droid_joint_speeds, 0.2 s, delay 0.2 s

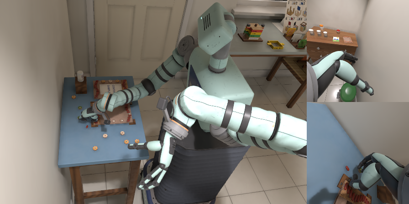R joints 41 8 -27 89 25 -112 75, 556 -107 35, -3 -22 -98, 99 -14 0, 10, tips 14 23 90, 15 56 91, 6 36 62. L joints 40 139 -8 127 -116 88 -40, 425 413 478, 83 -2 -55, 16 -95 28, 81, tips 13 10 103, 18 -89 104, 3 -89 105. Torso joints 215. Base. Camera 512 722 1023, -22 -67 -71, -98 17 13

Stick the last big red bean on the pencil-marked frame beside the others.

[0.00, 0.20, -0.13, 0.01, 0.15, 0.33, 0.29, 0.87, 0.000, 0.000, 0.000, 0.000, 0.000, 0.000, 0.000, 0.000, 0.000, 0.01, 0.00, -0.01, 0.00, 0.00, 0.00, 0.00, 0.00, 0.000, 0.000, 0.000, 0.000, 0.000, 0.000, 0.000, 0.000, 0.000, 0.000, 0.000, 0.000, 0.00]
